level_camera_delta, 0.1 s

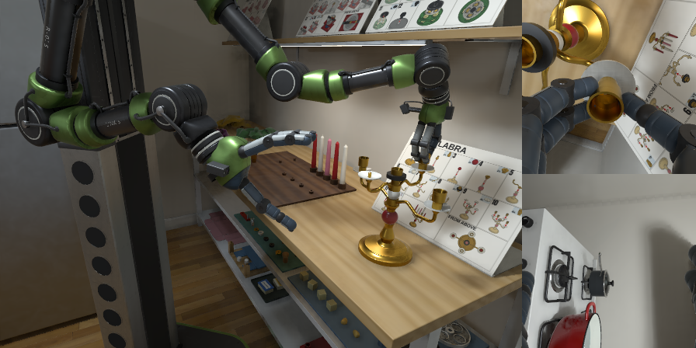R 53 193 470, 90 14 -42, 13 -99 -6, 126, tips 0 -75 146, 12 74 147, -12 74 147. L 430 262 824, -3 100 -2, 76 4 65, 18, tips 0 17 144, 12 -17 146, -12 -18 146. Base. Camera 535, 0 36 93, 100 0 0

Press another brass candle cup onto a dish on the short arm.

R499500500500500500500t500500500i500500500m500500500 L500500500500500500486t500497499i500503499m500503499 B500500500
